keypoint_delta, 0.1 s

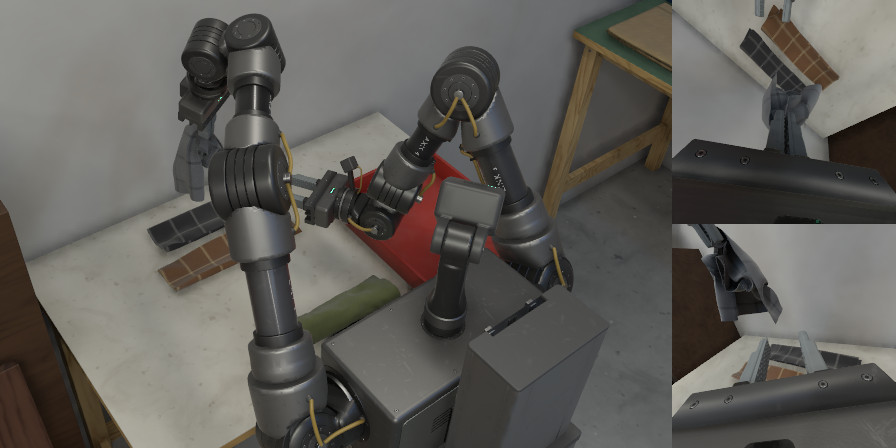R -70 1047 1198, -92 3 39, 39 0 92, 40. L -199 891 1167, -13 95 28, -44 20 -88, 3. Base. Camera 1212, 2 69 72, 100 -3 0

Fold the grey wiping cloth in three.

L500500500498501496502499504 B500500500
